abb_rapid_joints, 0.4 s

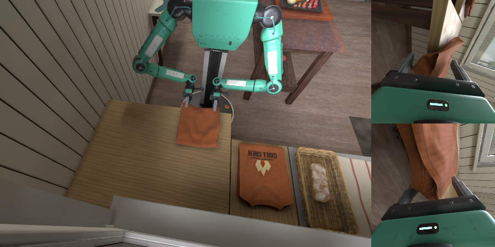R joints 34 38 -114 114 -45 -91 25, 369 -151 800, 91 2 -41, 41 0 91, 96. L joints 26 24 -104 106 -45 -94 15, 366 46 797, 91 1 -41, 41 0 91, 98. Torso joints 760. Base. Camera 1129 -15 1871, -50 -10 -86, -17 98 -1
T_ROB_R: MoveAbsJ [33.9,38.0,-114.4,113.5,-44.5,-90.9,25.3], vmax, fine, tool0;
T_ROB_R: g_MoveTo 95.9;
T_ROB_L: MoveAbsJ [25.5,24.4,-104.3,106.4,-44.7,-93.8,15.0], vmax, fine, tool0;
T_ROB_L: g_MoveTo 98.4;
Set_torso [760.1];
Set_base [0.0,0.0,0.0];

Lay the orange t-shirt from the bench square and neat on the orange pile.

T_ROB_R: MoveAbsJ [34.2,38.7,-114.2,115.5,-44.3,-91.5,23.9], vmax, fine, tool0;
T_ROB_R: g_MoveTo 67.7;
T_ROB_L: MoveAbsJ [26.0,24.7,-104.2,108.4,-44.3,-94.8,13.7], vmax, fine, tool0;
T_ROB_L: g_MoveTo 68.3;
Set_base [0.0,-0.1,0.0];
